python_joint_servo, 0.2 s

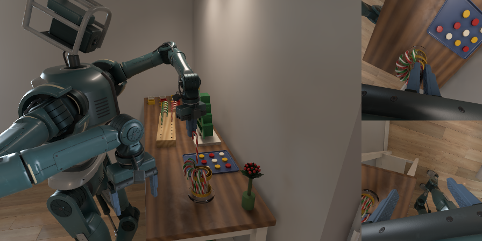R joints 113 90 -109 134 -87 93 -86, 301 -344 240, 0 0 -100, -77 -64 0, 96. L joints 111 16 -109 95 -72 75 16, 442 20 255, 2 0 -100, 85 53 2, 8. Torso joints 475. Base. Camera 458 -819 679, -6 91 -40, 100 6 -3
right.servo_j([1.976, 1.565, -1.903, 2.334, -1.521, 1.618, -1.497])
right.gripper.move(0.096)
left.servo_j([1.932, 0.274, -1.907, 1.655, -1.252, 1.315, 0.273])
left.gripper.move(0.008)
torso.move(0.475)
base.move(0.000, 0.000, 0.000)

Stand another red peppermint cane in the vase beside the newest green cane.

left.servo_j([1.881, 0.266, -1.942, 1.662, -1.306, 1.263, 0.292])
left.gripper.move(0.007)
